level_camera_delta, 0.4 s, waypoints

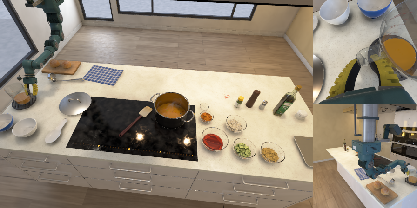R -976 999 971, -5 80 -60, -100 -1 6, 29. Base. Camera 1985, 1 75 66, 100 -1 0

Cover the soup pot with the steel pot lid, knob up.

R504432574500500500499
